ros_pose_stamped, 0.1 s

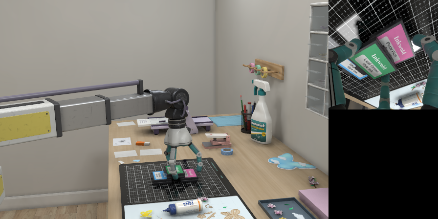R 321 -645 37, -7 -3 -100, -87 -48 7, 94, tips 0 -50 147, 55 32 147, -42 30 148. Camera -968 -439 548, 97 -12 -22, -13 -99 -3
pose: {position: {x: 0.3209, y: -0.6447, z: 0.0370}, orientation: {x: 0.861, y: -0.508, z: -0.022, w: 0.029}}
gripper: {position: 0.0939}
thumb: {thumb_x: 0.0000, thumb_y: -0.0497, thumb_z: 0.1475}
index: {index_x: 0.0551, index_y: 0.0317, index_z: 0.1470}
middle: {middle_x: -0.0419, middle_y: 0.0302, middle_z: 0.1480}

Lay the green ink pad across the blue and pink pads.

pose: {position: {x: 0.3208, y: -0.6451, z: 0.0370}, orientation: {x: 0.861, y: -0.508, z: -0.023, w: 0.030}}
gripper: {position: 0.0949}
thumb: {thumb_x: 0.0000, thumb_y: -0.0507, thumb_z: 0.1475}
index: {index_x: 0.0554, index_y: 0.0318, index_z: 0.1470}
middle: {middle_x: -0.0430, middle_y: 0.0304, middle_z: 0.1480}
